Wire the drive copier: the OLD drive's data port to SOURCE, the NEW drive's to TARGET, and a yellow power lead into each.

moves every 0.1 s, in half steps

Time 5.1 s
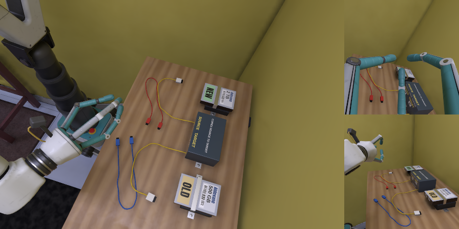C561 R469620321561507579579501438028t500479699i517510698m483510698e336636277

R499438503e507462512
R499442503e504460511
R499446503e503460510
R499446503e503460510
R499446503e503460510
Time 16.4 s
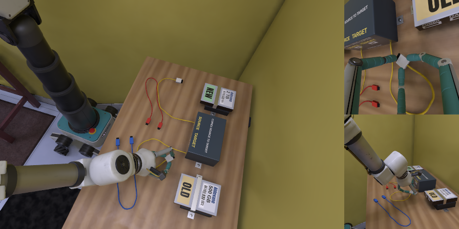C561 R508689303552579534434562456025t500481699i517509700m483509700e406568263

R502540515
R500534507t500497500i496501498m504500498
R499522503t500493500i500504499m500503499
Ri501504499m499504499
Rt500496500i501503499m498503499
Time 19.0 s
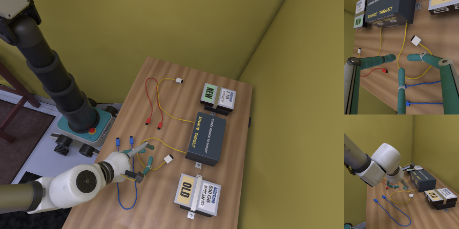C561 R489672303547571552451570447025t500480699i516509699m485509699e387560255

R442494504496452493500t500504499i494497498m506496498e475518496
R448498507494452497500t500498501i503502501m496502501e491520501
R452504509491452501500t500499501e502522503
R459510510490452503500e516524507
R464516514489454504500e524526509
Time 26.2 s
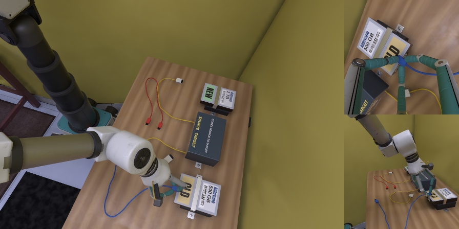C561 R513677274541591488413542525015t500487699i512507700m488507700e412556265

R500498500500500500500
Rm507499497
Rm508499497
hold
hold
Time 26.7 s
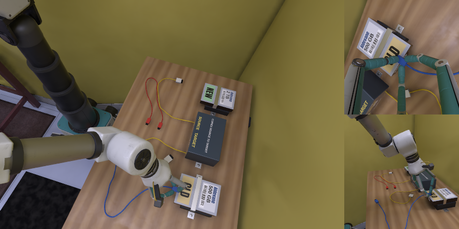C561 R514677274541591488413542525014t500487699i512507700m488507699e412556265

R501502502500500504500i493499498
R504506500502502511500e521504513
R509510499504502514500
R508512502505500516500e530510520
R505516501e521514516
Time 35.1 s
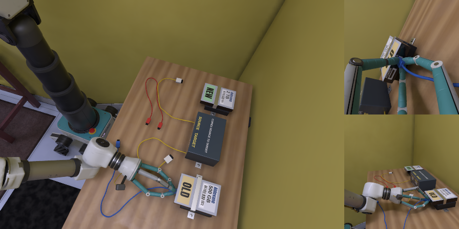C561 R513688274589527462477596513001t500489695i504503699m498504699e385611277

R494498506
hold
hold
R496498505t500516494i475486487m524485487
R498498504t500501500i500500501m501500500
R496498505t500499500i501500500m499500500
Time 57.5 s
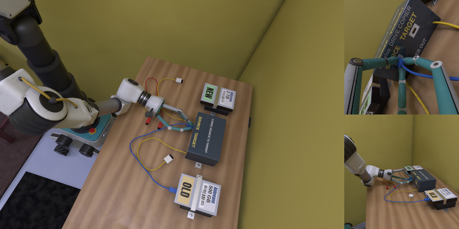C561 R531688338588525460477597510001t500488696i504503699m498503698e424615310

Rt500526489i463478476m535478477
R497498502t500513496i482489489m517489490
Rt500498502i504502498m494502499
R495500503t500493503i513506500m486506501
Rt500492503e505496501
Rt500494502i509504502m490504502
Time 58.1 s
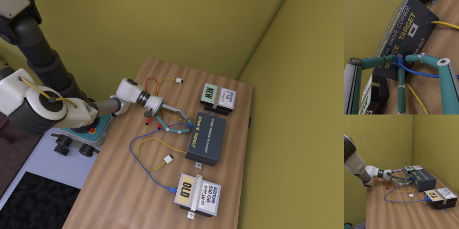C561 R530689338588525460477597510021t500482699i514508699m486508699e424615310

Rt500496501m497502501
Rt500496501i500501500
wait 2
R481496507
R458488515499500503500
R431468522503500512500t500499500
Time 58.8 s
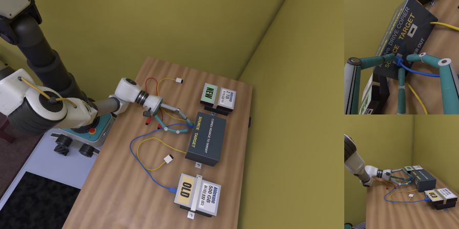C561 R528688339588525460477597510028t500478700i516510699m483510700e424615309

R417442525505500520500t500502499
R420428526512498525500t500503499
R433428523518498527500e483456424
R455446517526496524500t500501500e484456433
R475462512534498522500m501499499e484458440
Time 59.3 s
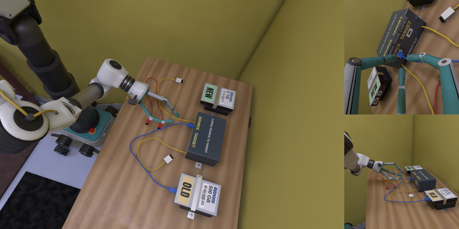C561 R513677343583544465461590519026t500481699i516510699m483510700e420608294

R486476508538498522500m501499500
R493482508540502521500
R496484509542504520500
R497484511542506520500
R497484511540508521500
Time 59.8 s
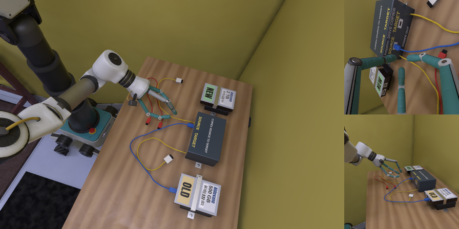C561 R510675345575562478450576542025t500481699i516510699m484509700e416602285

R497486511538512522500
R498488513537516520500
R500488512535520521500
R501490513534522522500
R501490513531524521500
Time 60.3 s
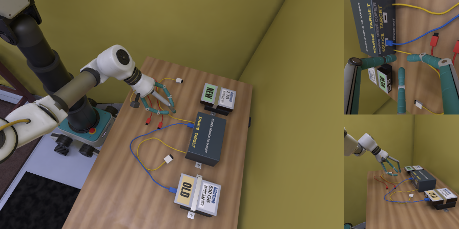C561 R509674348562578491446550568025t500481699i516510699m484509700e415598282

R500490516528528521500
R500492516525530523500
R500492516520532523500
R500494516516534523500
R501496518511536523500e540496532
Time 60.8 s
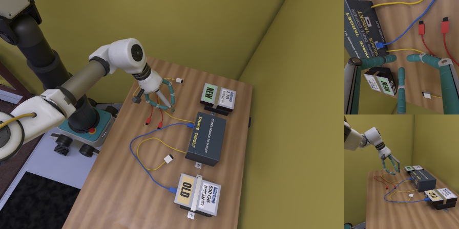C561 R509673351547588494457528586025t500481699i516510699m484509700e419598285

R501498518507538524500
R501500518500540523500
R501500518494540525500
R501502518488538523500
R503502517484538521500
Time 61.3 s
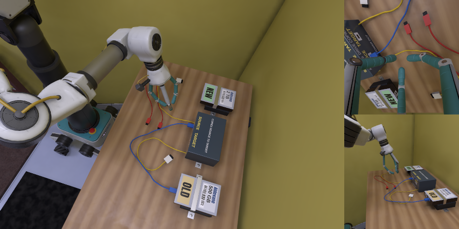C561 R508674354527595484479522595025t500481699i516510699m484509700e430598296

R502506515482536520500
R501506513479536519500
R501506513478536518500
R502508511477538516500
R502508511476538514500
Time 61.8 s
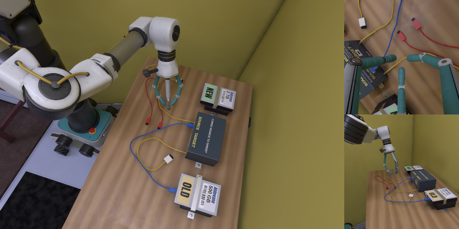C561 R507676355507593465501535594025t500481699i516510699m484509700e440599314

R502510508476538514500
R502510508477538511500
R501512506478538510500
R502512503480538509500
R500512500483536507500
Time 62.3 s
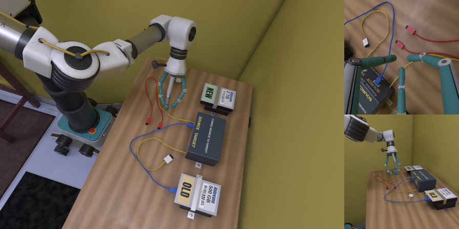C561 R507678355487586451523551583025t500481699i516510699m484509700e446599333

R500512500487530505500
R499512498489524502500
R497508499
R497504499497506499500
hold
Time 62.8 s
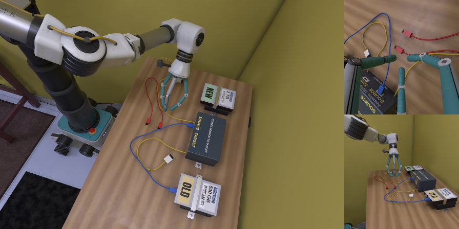C561 R506680354476582448534557575025t500481699i516510699m484509700e448598344

hold
hold
R492510491500498500500
R485524479500496500500
R477538465500492500500
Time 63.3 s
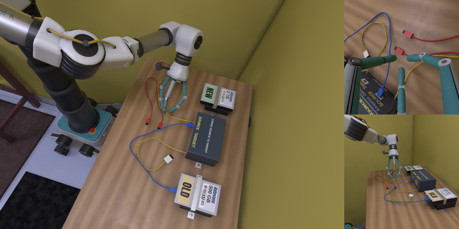C561 R505683352477582448533557575025t500481699i516510699m484509700e447599342

R475546457500490500500
R474550455498490501500
R475550461498492501500e484518468
R484540472e487512482
R490532483t500502500i498499500m503498500e492508493
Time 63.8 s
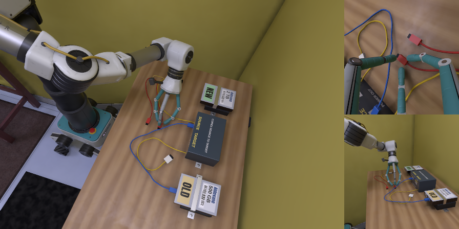C561 R501693344480582446528557577025t500481699i516510699m484509700e443604334

R494518494t500505500i496497500m505497500
R497510502
R499504505t500501500i499500500m502499499
Rt500504498i494498498m507497497
R499502503t500507497i491496497m511496496
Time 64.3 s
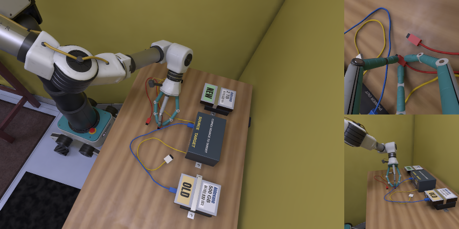C561 R500695343480582447528557577013t500487698i513505698m489504698e442605335

Rt500506498i491497497
Ri491497497m510497497
Rt500501500
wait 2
R501476506500494500500m509498497
R503456510502488499500t500499500i491499498m508499498
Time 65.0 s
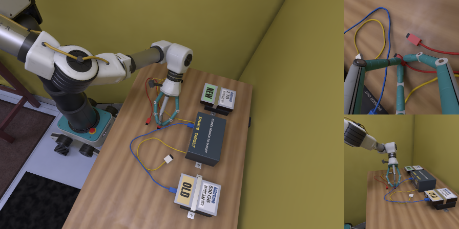C561 R500696343480582446528557577009t500492697i513503698m490503698e442605334

R509440520503476501500
R512440528504464502500i492499498m507499498
R518446536504456502500m508499498
R522454538504454502500
R523462540504454502500
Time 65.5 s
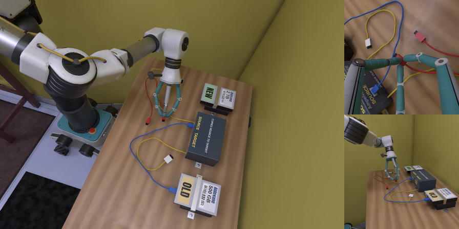C561 R505684348493583445507555583009t500491697i513504698m489503699e444601328

R526466540504452502500
R526472540504452502500
R529476541506452503500
R529478541506452503500e514472492
R530480543506452503500
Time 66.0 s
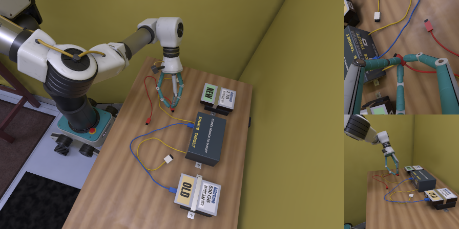C561 R512678357510586449476552582009t500491697i513504698m489503699e446596326

R530482540504452502500
R532486539504452502500
R534488538505452501500
R537488539505452501500
R537490536505452501500
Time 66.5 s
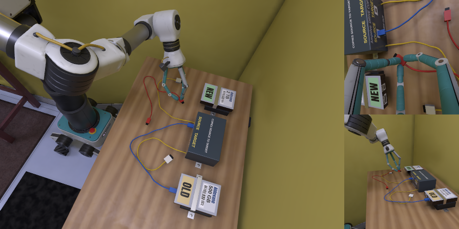C561 R519676365524587457450549572009t500491697i513504698m489503699e448591325

R539490535505452501500
R539494535505452501500
R541496534505452501500
R543498530505452501500
R548498527505454501500
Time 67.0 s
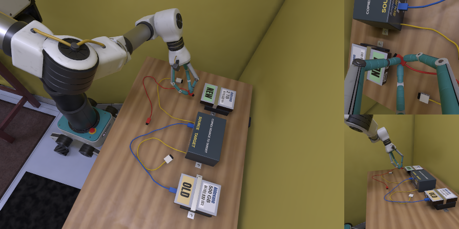C561 R530675373536589473426545549009t500491697i513504698m489503699e449587323

R550500522505454501500
R552502518504456502500
R548504511504464502500
R542504505503474501500
R528504500
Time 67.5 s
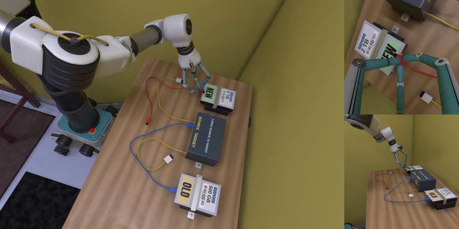C561 R541676377540591487414542527009t500491697i513504698m489503699e451585323

hold
hold
hold
R498498501500500500500
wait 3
R502502503500500504500t500498501i494500499m506500498
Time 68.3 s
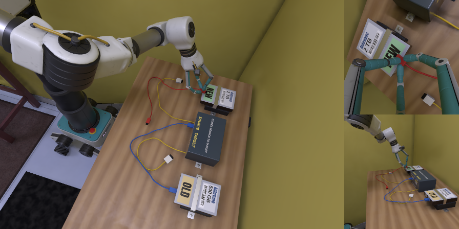C561 R543677377541591488413542525009t500491697i513504698m489503699e451585324

R505508501502500511500t500497501i495501499m505501499
R510512501504500514500t500497501i496501499m504501499
R508514502504498514500t500498501i497501499m503502499
R506516503504498511500t500498501
R501516502500500504500i497500499
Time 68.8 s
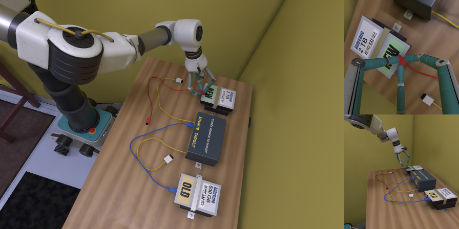C561 R544679377534594490410535525013t500488698i513506699m489504699e452585328

R498514504497500490500m503501499
R493512504492500475500i498500500m502500500e490514478
R488514503490500464500t500499500m501501500
R486516504488500460500i499501500m499502500
R486516504488500460500t500498501i500501501m498503501
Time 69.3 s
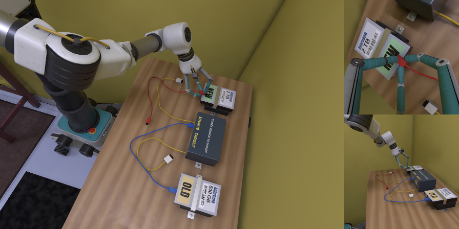C561 R544682377548587486417550523016t500485699i513507699m488505699e450588325

R487516505488500460500
R489516504489500458500i501501501m499502501
R489518504489500458500i500501500
R489520504489500458500
R490520506489500462500
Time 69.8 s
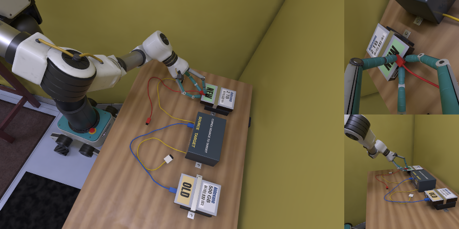C561 R544683377569570480433572519021t500482700i514508700m486508700e445598324

R491516505493500472500t500503500
hold
Rt500506499
Rt500507498
Rt500508498
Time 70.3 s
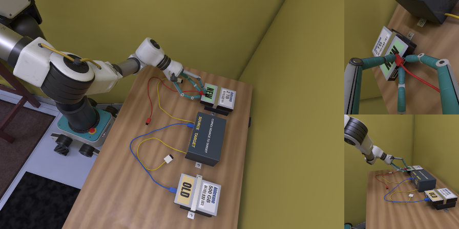C561 R543684377579557477445582516022t500480700i514508700m486508700e442602326

Rt500508498
Rt500504499i495497500m505497500
Rt500503499
Ri495497499m506497499
Rt500503499i495497499m506497499
Rt500503499i495497500m505497500
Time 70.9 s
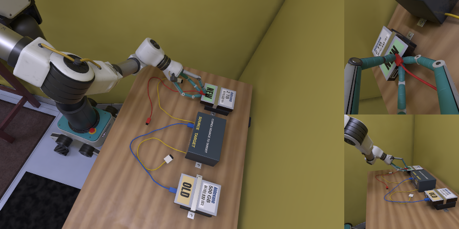C561 R543684377579557477445582516011t500479700i506504699m494504699e442602326

Rt500502499m504497500
Ri496498500m504497500
Rt500510497i491495496m509495496
hold
Rt500511497
Rm509495496
Rt500510498
R495500503
R484496505
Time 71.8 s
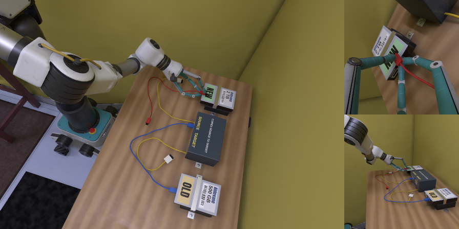C561 R543684378579557478445582516008t500480700i504502699m495502699e442602326

R475494508498500497500
R468496509497500490500t500510497i491495496m510495496
R469498511494500482500
R474498511494500478500t500507498i492496496m509496496
R478500510494500474500
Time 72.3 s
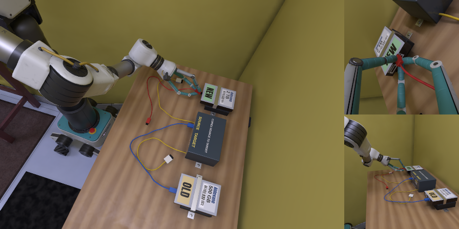C561 R539684379582552476450585514005t500483699i504502699m495502699e440605325

R481506507492500475500t500508498i491495496m511495496
R485514506492500475500i489494495m512494495
R490522506492500475500t500510497i488493495m513493494e470544532
R493526504492500475500t500511497i486493494m514492494e466548536
R493526504494500478500t500512496i485492493m516492493
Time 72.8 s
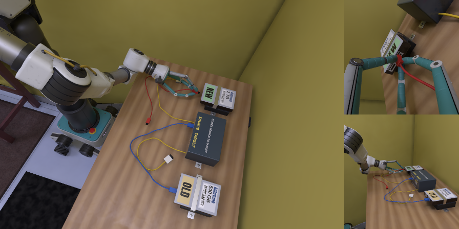C561 R536686379591533474468594509004t500484699i504502699m496502699e435613331

R495518503495498484500t500512496i484491493m517491492
Rt500513496i482490492m518490492
Rt500514495i481489491m520489491
R498498501499500498500t500515494i480489490m521489489
Rt500517494i479488489m522488489
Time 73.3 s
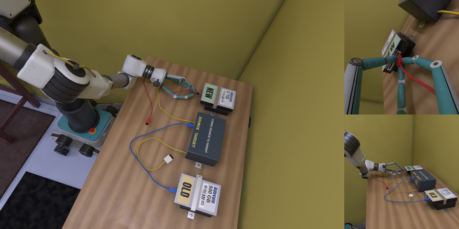C561 R536688380593526474475597507003t500485698i504502699m496502699e433617334

Rt500517494i477487489m523487488
Rt500518493i476487487m524486487
R503500501501496502500t500519493i475486487m526486486
R506502499502490503500t500520493i474485486m527485486e497500479
R510502497502488503500t500521492i473484485m528484484
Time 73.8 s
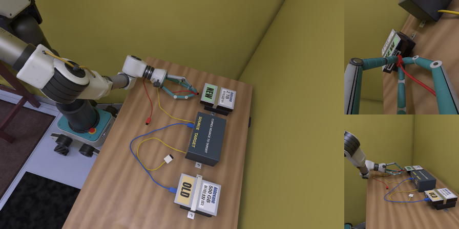C561 R536688380593526476475596507002t500485698i504502698m496502699e433616333

R510500497502488503500t500522491i471484484m529483483e491502473
R510498497t500523491i470483483m531483482
R509498499t500524491i469482482m532482482
R510498501t500525490i468482481m533481480
R511500498i467481480m534481479
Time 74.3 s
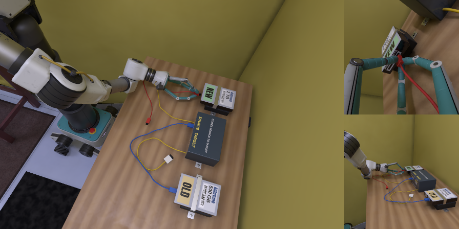C561 R538689379594528481473596506002t500486698i503502698m496502699e432616330

R512498497t500527489i466480479m535480478
R512498497t500528488i464480478m536479477
R509498499i463479477m537479477
Rt500529487i462478476m538478475
R506498499t500530487i461477475m540477474
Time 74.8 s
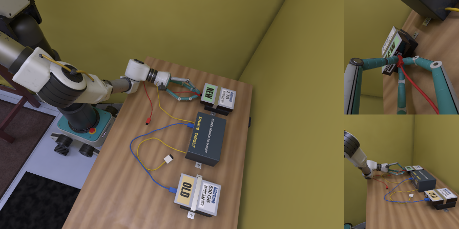C561 R540689379594528481473596506001t500487697i503502698m497502699e432616331

Rt500530487i460477474m541476473
Rt500531486i459476473m542476472
R506498499500500500500t500532486i458475472m543475471
R504498500502496499500t500533485i457475471m544474470
R504496500503492498500t500534485i456474470m545474469
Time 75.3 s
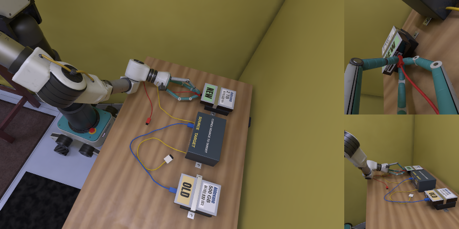C561 R540689379594528482473596507001t500487697i503503698m497502699e432616330

R504496500503492498500
hold
R506496499498496501500
R505496497492498502500
R504496495490500503500
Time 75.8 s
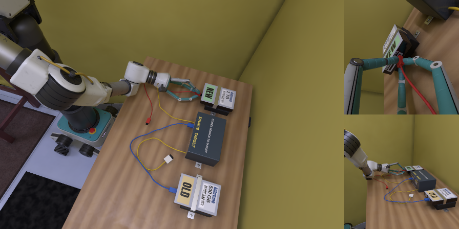C561 R540688379595528486473596505001t500488697i503503698m497503699e432615328

R506496494492500502500
R507496496497500499500
R509496499502500499500
R510496501503500498500
R511494498
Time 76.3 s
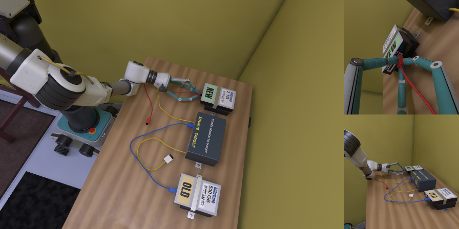C561 R540688379595528486472596504001t500488697i503503698m497503699e433615328

R511494496
R514492492
R516492491
R520492491500502500500
R520492491
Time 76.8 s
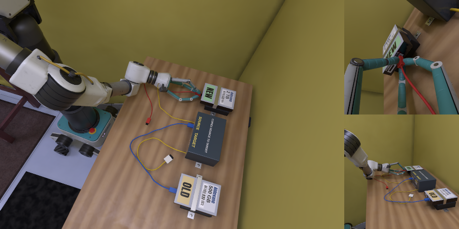C561 R541688378595528486472596505001t500489696i503504698m497503699e433615327

Rt500532485
hold
hold
R508496493m545472468
R500498493
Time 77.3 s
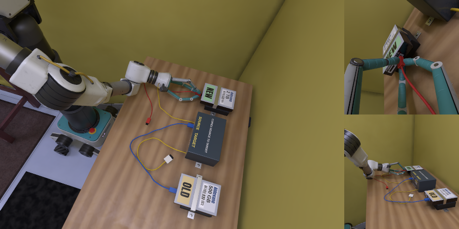C561 R541688378595529486472596505001t500489696i502504698m496504699e433615327

R499498494i457472469
R500498496
R502498496
R507496496
R510494494
R516492491
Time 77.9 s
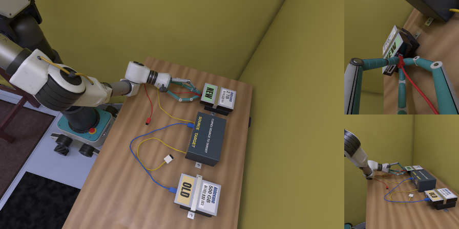C561 R541688378595528486472596505001t500489696i503504698m497504699e432615327

R518492487
R521490485
R525490483
R527488482
R527488482
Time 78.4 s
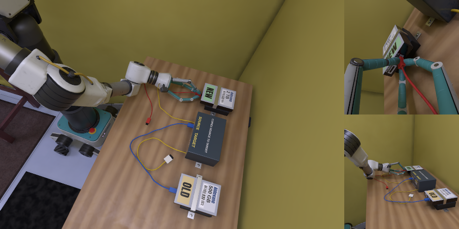C561 R542688378595529487471596505001t500490695i502505698m496504699e433614327

R525490483t500530487
hold
hold
hold
R509494492
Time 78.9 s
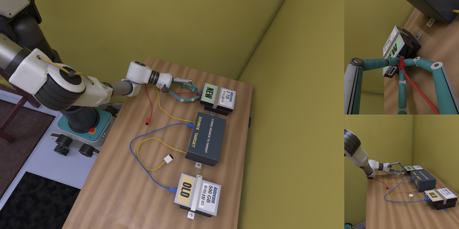C561 R543688378595529487471596505001t500491695i502505698m496505699e433614327

R502498496
R496500500
R493502504e501502506
R493502504e503500505
hold
